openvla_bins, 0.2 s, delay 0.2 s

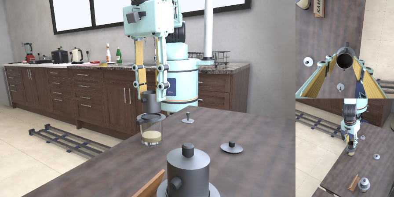R 10 -20 614, 4 97 22, -77 -11 63, 56. Camera 288, -4 -97 -23

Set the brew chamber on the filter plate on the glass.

128 128 128 128 128 127 74
